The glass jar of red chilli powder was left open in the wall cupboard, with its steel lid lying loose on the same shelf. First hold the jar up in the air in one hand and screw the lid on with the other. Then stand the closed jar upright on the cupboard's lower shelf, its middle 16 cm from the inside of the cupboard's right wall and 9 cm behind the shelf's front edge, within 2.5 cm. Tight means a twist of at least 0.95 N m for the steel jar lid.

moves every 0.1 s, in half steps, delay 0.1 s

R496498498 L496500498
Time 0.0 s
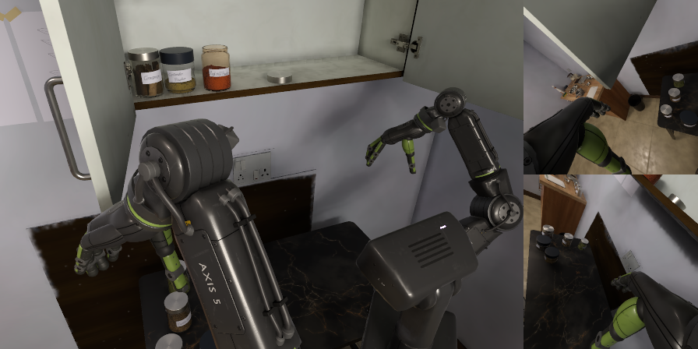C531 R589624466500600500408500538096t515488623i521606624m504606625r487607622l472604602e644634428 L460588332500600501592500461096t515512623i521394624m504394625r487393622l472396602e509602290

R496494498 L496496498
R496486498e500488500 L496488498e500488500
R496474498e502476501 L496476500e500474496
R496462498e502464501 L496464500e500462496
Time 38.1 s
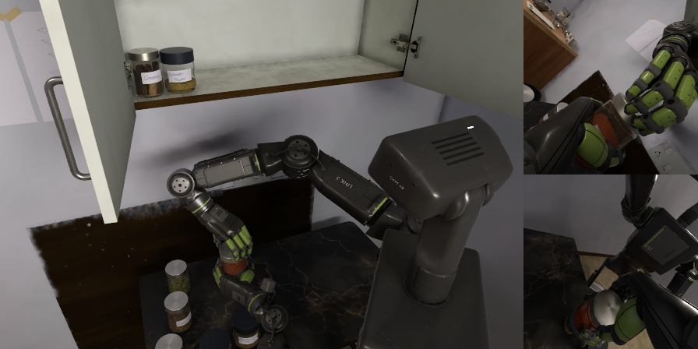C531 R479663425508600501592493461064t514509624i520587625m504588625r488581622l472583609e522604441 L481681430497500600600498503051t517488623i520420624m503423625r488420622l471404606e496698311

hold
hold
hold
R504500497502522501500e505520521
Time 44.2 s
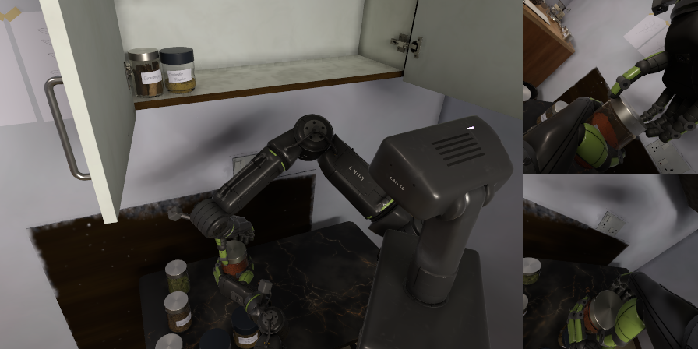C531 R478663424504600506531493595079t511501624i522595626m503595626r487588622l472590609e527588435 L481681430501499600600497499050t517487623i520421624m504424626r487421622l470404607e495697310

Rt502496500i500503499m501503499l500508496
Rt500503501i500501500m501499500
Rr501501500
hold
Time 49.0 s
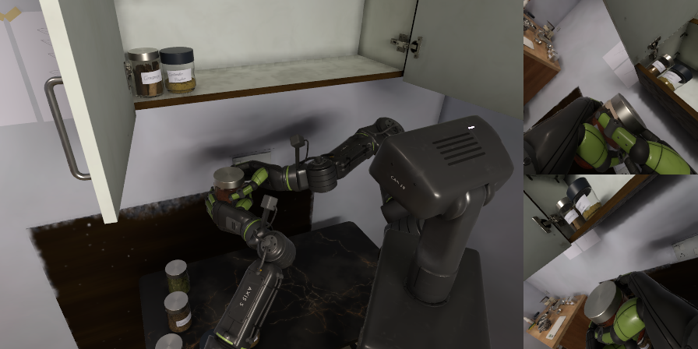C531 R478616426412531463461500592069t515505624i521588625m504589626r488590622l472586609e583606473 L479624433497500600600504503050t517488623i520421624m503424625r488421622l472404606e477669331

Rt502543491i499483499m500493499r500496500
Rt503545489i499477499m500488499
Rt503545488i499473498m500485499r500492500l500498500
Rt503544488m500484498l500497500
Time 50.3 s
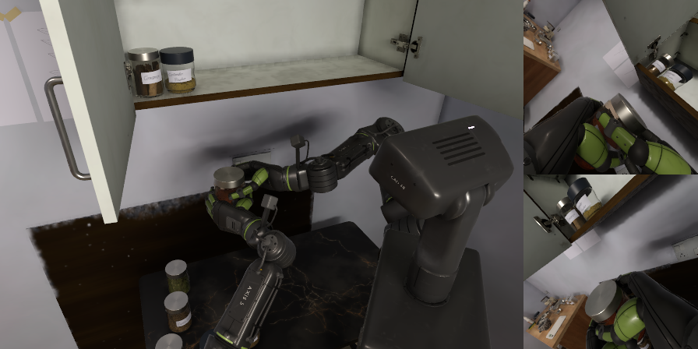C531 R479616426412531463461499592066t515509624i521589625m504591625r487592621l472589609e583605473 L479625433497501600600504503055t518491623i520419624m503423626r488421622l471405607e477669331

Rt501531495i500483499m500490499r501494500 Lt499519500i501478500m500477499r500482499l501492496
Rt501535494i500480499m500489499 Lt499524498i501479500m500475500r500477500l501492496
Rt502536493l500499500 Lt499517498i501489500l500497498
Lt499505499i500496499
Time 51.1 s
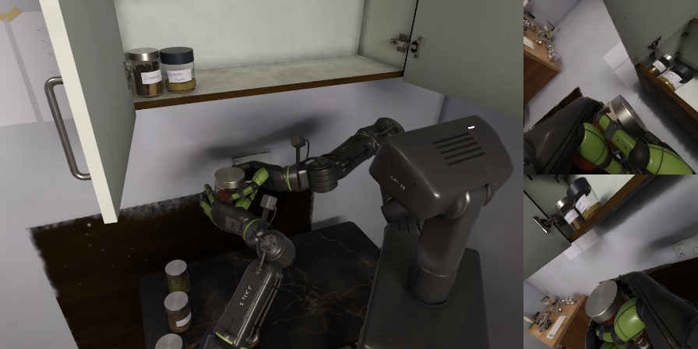C531 R479616426412531463461500592066t514509624i521589625m504591625r488592621l472589609e584606473 L479624433497501600600504503096t515513623i521395624m503394626r487393622l471395602e477669331

Rt502533494l500501500 Ll501500500
Rt502532495i500482500m500490499
Rt502531495 Ll500499500
Rt502530495
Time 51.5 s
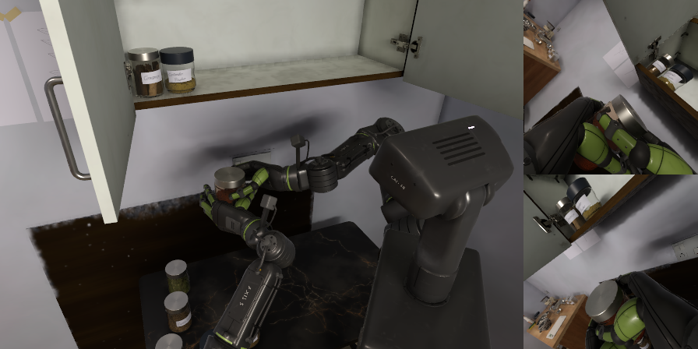C531 R479616426412531463461500592066t515509624i521589625m504591625r488592621l472588609e584606473 L479624433497501600600504503096t516513623i521394624m504394625r487393622l473396603e477669331

Rt502531495i500482499
Rt502533494i500481499
L503498495
L503500486
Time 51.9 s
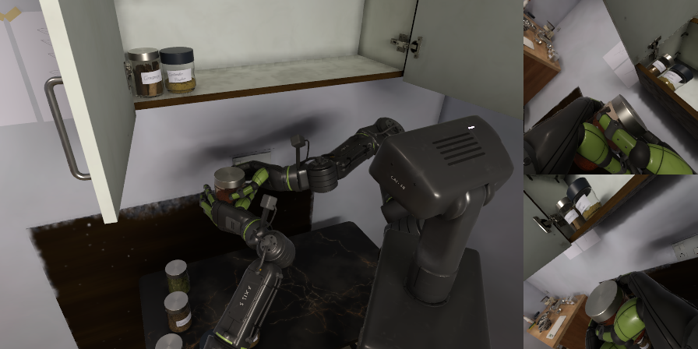C531 R479616426412531463461500592066t515509624i521589625m504591625r488592621l473589609e584606473 L479624433497501600600504503096t516513623i521394624m504394625r487393622l472395602e477669331

L502502470
R501496498 L501504449
R500494500 L503508434e489516452
R501492507 L504512423e487518442
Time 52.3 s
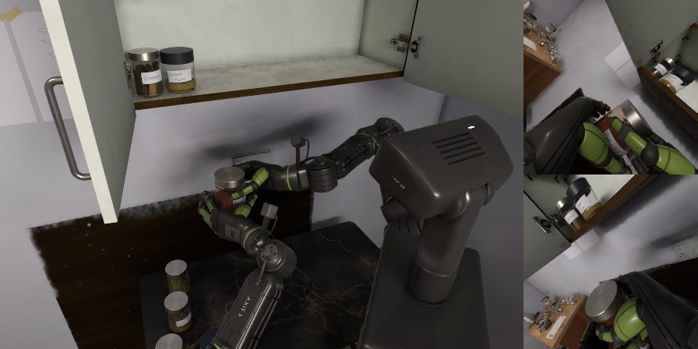C531 R479616426412531463461500592066t515509624i521589626m504591625r488592621l473589609e584606473 L479626425497501600600504503096t516513623i521394624m504394625r487393622l472395602e476671327

R504488518 L504516419e491522435
R511480531500502500500 L503520420e495524430
R522466541500508500500 L504524430e502524431
R538454549500516500500 L503526445e506522440
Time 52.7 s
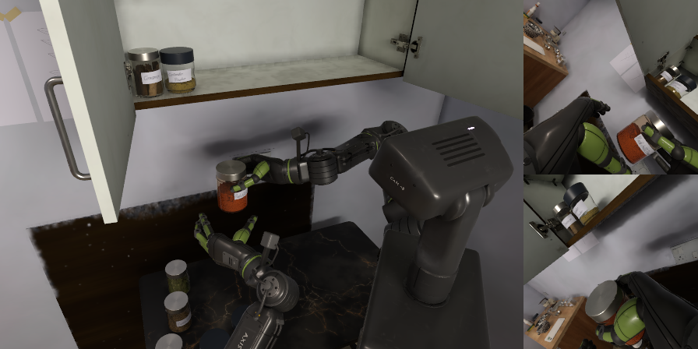C531 R480613432412531464462500593066t515509624i521589626m504591625r488592621l473589609e588608474 L480630408497501600600504503096t516513623i521394624m504394625r487393622l472395602e474676312

R554442553500522500500 L503520463e507516456
R566434554500526500500 L502512479e505510473
R573430555502530501500 L501506489e502504487
R575430555503532499500
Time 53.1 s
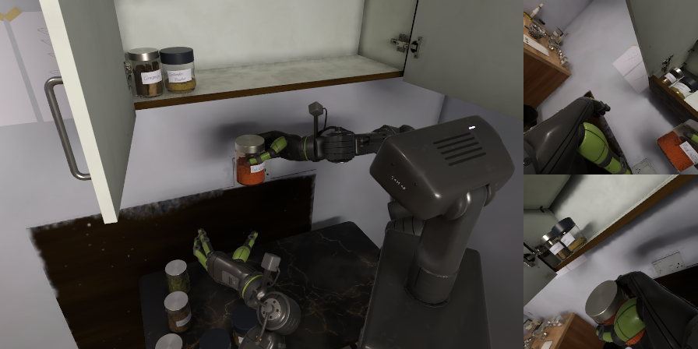C531 R492601445407531480479500598066t515509624i521589626m504591625r488592621l473589609e598611474 L480634402497501600600504503096t516513623i521394624m504394625r487393622l472395602e476680302

R577428555501532498500e513510500
R574428556500532500500
R574430558500532500500
R574426556500532500500
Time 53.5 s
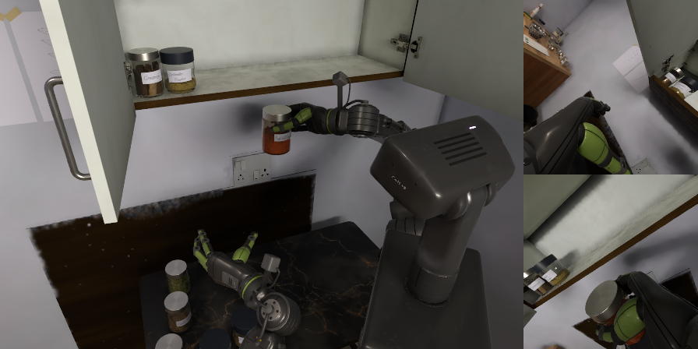C531 R509586459405531503503500600066t515509624i521589626m504591625r488592621l473589609e602613473 L480634402497501600600504503096t516513623i521394624m504394625r487393622l472395602e476680302

R575428555501532498500
R575428555503532499500
R574426556502532501500
R573426555502532501500
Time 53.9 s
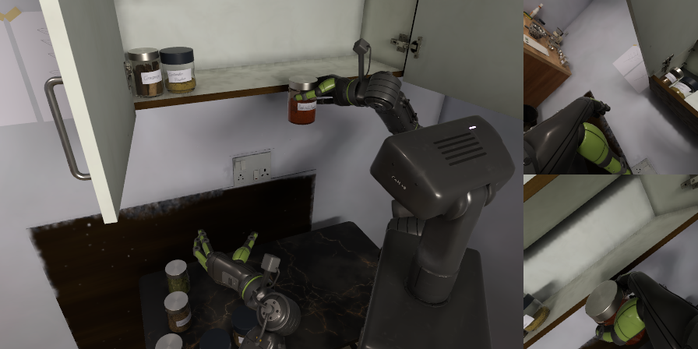C531 R526571473408531525526500597066t515509624i521589626m504591625r488592621l473589609e603610472 L480634402497501600600504503096t516513623i521394624m504394625r487393622l472395602e476680302

R573426555503534499500t502532495m501490499r500494500l499501500
R572428557500534500500
R569430558500532500500e502470487
R565438562503530499500
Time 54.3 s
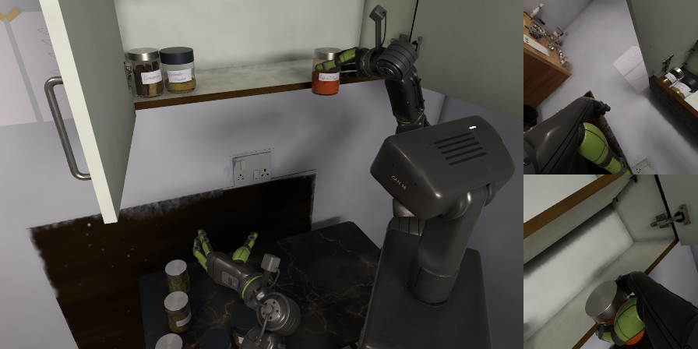C531 R542556488417532546548500588066t515509624i521589626m504591625r487592621l472589609e602605470 L480634402497501600600504503096t516513623i521394624m504394625r487393622l472395602e476680302

R557452568503530499500
R545468575502526501500t503534494l501500500e481502506
R534484583502524501500e475516514
R526496590502522501500
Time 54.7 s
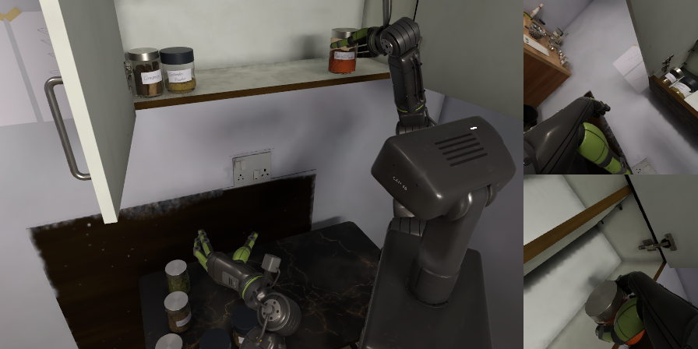C531 R554548504427532561564500577066t515509624i521589626m504591625r487592621l472589609e601602469 L480634402497501600600504503096t516513623i521394624m504394625r487393622l472395602e475680302

R524498589502522501500
R526500585503520499500
R524502575503518499500
R520506562502514501500
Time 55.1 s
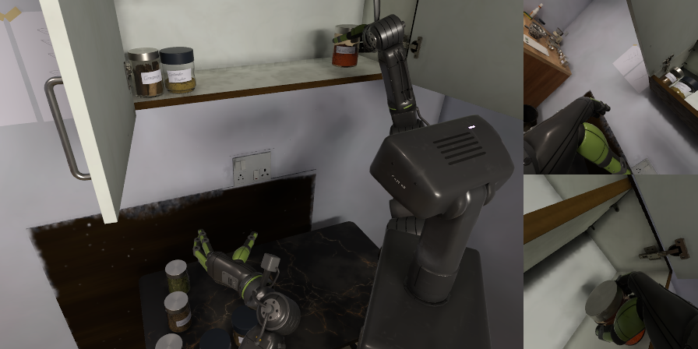C531 R560549525438532571575499566066t515509624i521589626m504591625r487592621l473589609e599605471 L480634402497501600600504503096t516513623i521394624m504394625r487393622l472395602e476680302

R516508544502508501500
R511506526502506501500
R507502513
R504500502
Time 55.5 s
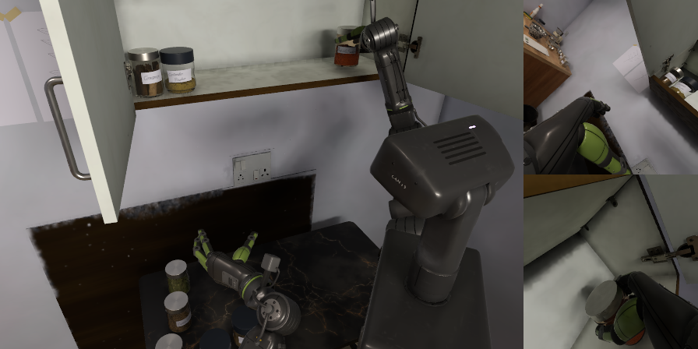C531 R563551535442531575579500561066t515509624i521589626m504591625r487592621l473589609e599607472 L480634402497501600600504503096t516513623i521394624m504394625r487393622l472395602e476680301

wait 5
L502498496
R503494495
hold
hold
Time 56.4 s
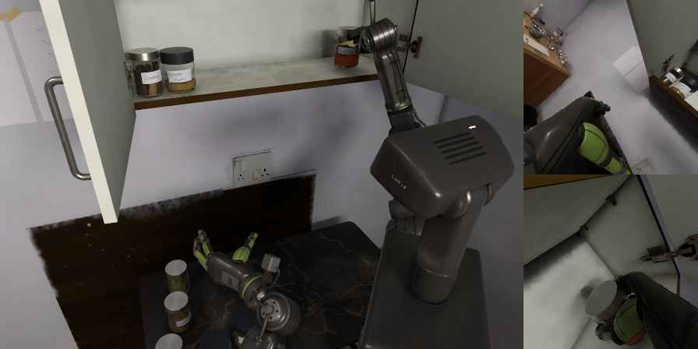C531 R563551536442531575579499561066t515509624i521589626m504591625r487592621l473589609e599607472 L480634402497501600600504503096t516513623i521394624m504394625r487393622l472395602e476680301

hold
R503498495
R503502495
R502506496
R502508496
R501508494
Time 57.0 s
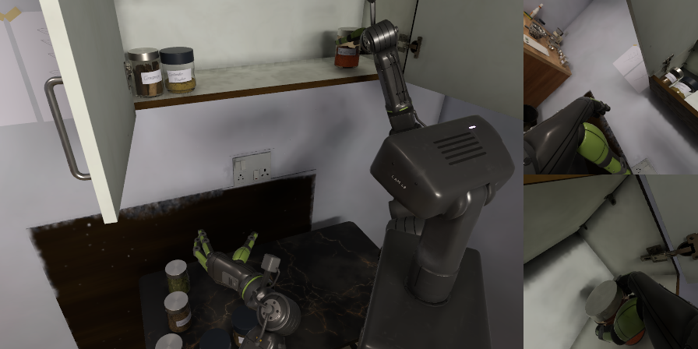C531 R563552536442531575579499561066t515509624i521589626m504591625r487592621l473589609e600608472 L480634402497501600600504503096t516513623i521394624m504394625r487393622l472395602e476680301

R501506494
R502506496
R502508496
R501508494
